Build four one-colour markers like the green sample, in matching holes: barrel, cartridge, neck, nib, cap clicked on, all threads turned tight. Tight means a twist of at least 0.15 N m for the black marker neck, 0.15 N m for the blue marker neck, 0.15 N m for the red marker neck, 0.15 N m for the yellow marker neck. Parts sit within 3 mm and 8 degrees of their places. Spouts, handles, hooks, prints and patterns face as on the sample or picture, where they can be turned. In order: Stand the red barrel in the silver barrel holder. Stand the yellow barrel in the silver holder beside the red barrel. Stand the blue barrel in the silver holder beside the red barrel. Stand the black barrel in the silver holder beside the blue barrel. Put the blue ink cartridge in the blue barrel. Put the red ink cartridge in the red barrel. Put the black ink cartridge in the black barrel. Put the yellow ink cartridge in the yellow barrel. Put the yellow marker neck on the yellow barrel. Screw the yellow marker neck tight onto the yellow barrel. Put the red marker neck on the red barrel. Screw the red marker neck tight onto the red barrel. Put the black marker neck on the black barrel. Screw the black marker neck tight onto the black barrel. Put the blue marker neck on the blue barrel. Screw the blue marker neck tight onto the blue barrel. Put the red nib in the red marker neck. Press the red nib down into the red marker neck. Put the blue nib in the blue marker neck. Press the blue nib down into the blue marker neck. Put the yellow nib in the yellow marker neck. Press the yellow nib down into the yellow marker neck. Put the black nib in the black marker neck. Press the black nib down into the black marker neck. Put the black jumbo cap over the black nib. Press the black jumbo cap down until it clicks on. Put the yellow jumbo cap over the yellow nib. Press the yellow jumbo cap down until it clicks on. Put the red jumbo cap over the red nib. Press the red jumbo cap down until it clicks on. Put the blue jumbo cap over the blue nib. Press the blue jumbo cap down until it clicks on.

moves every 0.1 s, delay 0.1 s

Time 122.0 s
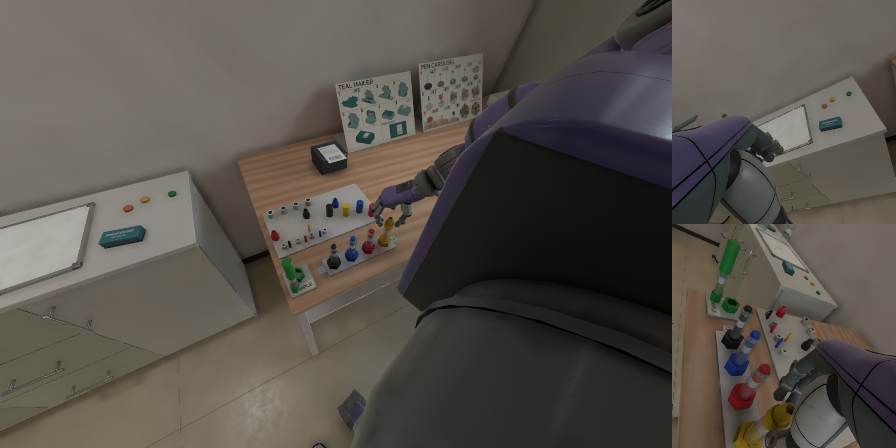C550 R539619352500600500402500520031t515524624i524569626m506569625r490540566e588509318 L384533255500600500570500429096t515512623i521394624m504394625r487393622e391532181 E455550

R500501499500450500500
R501501499499448500500e485518516
R501500500499448499500
R501500500500448499500e476515518 Le500500499
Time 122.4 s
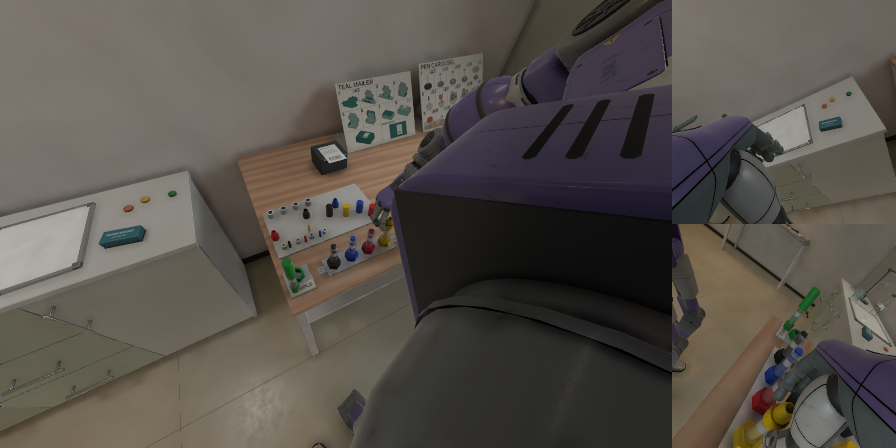C550 R539620352500600500409500458031t515524624i524569626m506569625r490540566e581514325 L384533255500600500570500429096t515512623i521394624m504394625r487393622e391532181 E455550

R501500500500448500500
R498499499499447500500
R498500499500447500500
R499501499500448500500
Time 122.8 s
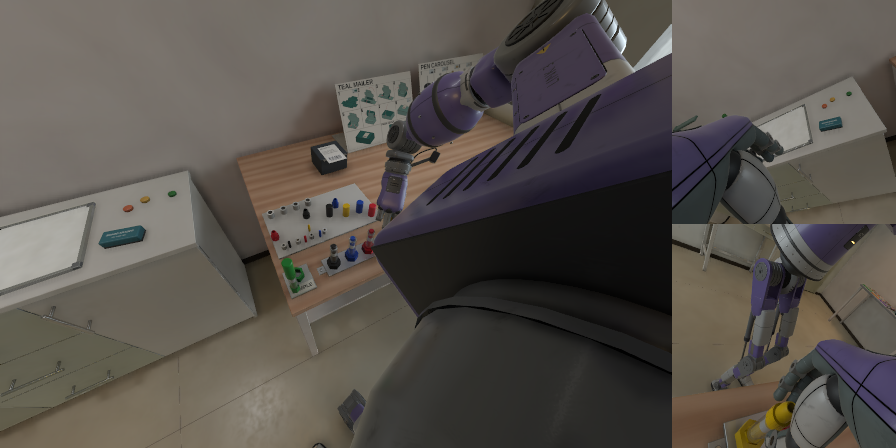C550 R539619351500600500478500403031t515524624i524569626m506569625r490540566e568518334 L384533255500600500570500429096t515512623i521394624m504394625r487393622e391532180 E455550

R499500500500456500500
R499499500500468500500
R500500500500480500500
R501500500500492499500
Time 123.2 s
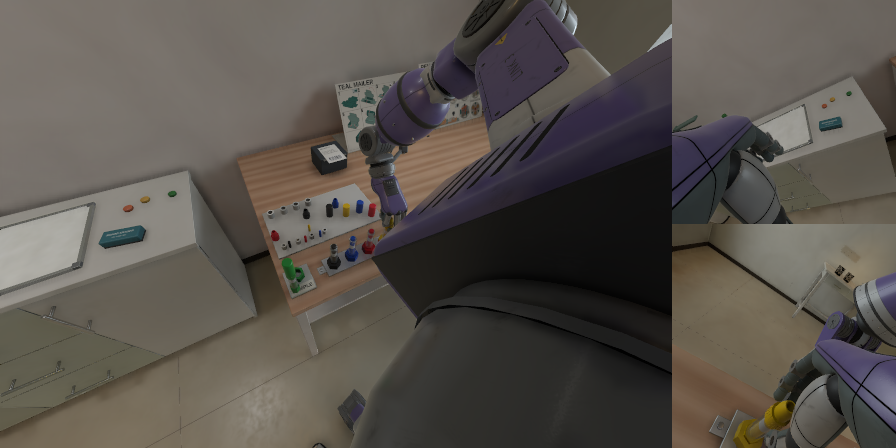C550 R539620351500600500537500407031t515524624i524569626m506569625r490540566e555515337 L384533255500600500570500429096t515512623i521394624m504394625r487393622e391532181 E455550

R500500500
hold
hold
Rt500504500i500494499m500495500
hold
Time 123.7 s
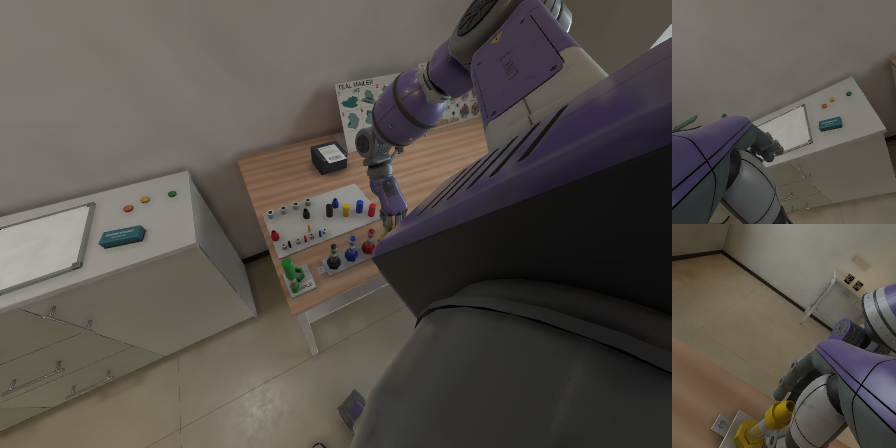C550 R539620351501600500540500409031t515524624i524569626m506569625r490540566e553515338 L384533255500600500570500429096t515512623i521394624m504394625r487393622e391532181 E455550

Rt500504500i500494500
Rt500504500i500496500m500495500
Ri500496500
Rt500499500i499500500m500495500
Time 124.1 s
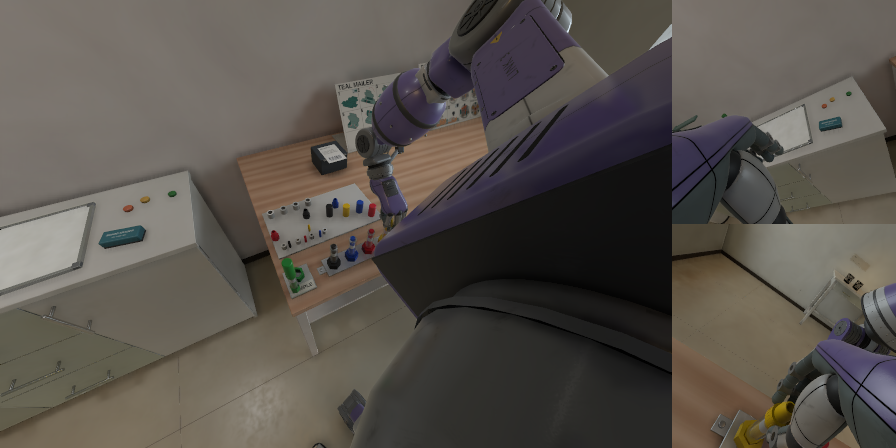C550 R539620351501600500540500408021t515528624i524563625m506564625r490540566e553515338 L384533255500600500570500429096t515512623i521394624m504394625r487393622e391532180 E455550

Rt501505499i499498499m500498499
Rt502518495i499492498m500493497r500500498
Rt502525492i499489497m500491496r500500497
Rt502522492i499489496
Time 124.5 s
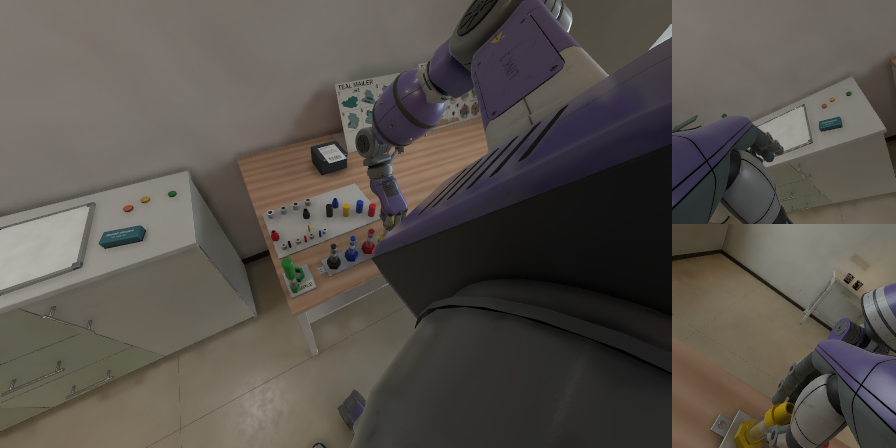C550 R539620351501600500540500408018t515529624i523562625m506561625r490540566e553515338 L384533255500600500570500429096t515512623i521394624m504394625r487393622e391532180 E455550

R500500500500502501500t502522492i498487495m499489495r500500497
R500500500500506501500t502521493i497487496r500500497
R500500500500511500500i497488496
R500500500500515500500t502522492r500500497
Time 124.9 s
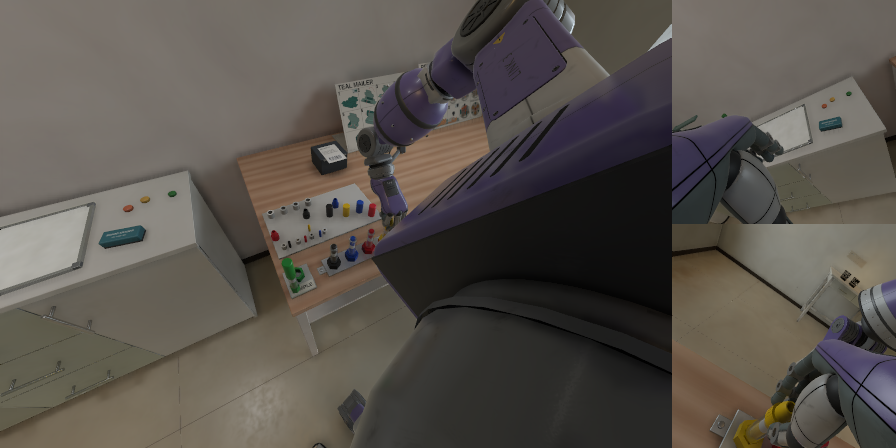C550 R539620351500600500536500407016t515531624i524562625m506561625r490541562e554515338 L384533255500600500570500429096t515512623i521394624m504394625r487393622e391532180 E455550

R500500500500521500500
R500500500500528500500t503523492i498487496m500489495r500501497
R500500500500532500500t503524492
R500500500500534500500r500501498
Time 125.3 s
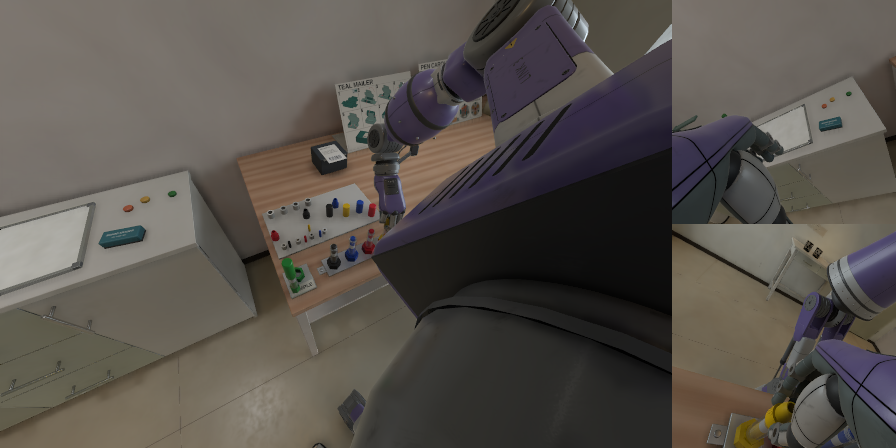C550 R539620351500600500505500400016t514531624i524561625m506561625r490541559e559517336 L384533255500600500570500429096t515512623i521394624m504394625r487393622e391532180 E455550

R500500500500534500500r500501498
R500500500500533501500t504524491i498487495
R500500500500534501500
R500500500500534500500
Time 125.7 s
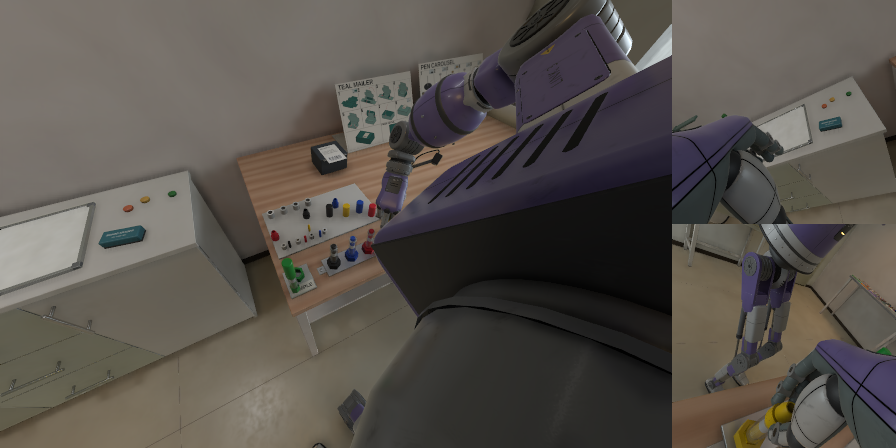C550 R539620351500600500455500411016t514531624i524561626m506561625r490542556e570519332 L384533255500600500570500429096t515512623i521394624m504394625r487393622e391532180 E455550

R500500500500533500500
R500500500500533500500t504526490i497487495m500487494r500501500
R499500500500533500500t504529488i497485494m499486493
R500500500501534500500t505531487i497484494m499485493
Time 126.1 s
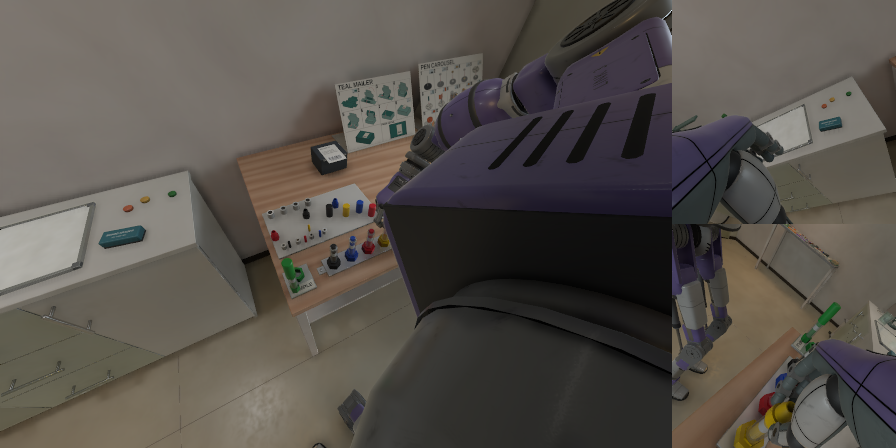C550 R539620351500600499416500445015t514531624i524561625m506561625r490542556e581517326 L384533255500600500570500429096t515512623i521394624m504394625r487393622e391532180 E455550

R501500500501534500500
R501500500500533500500
R500500500500533500500
R500500500500534500500
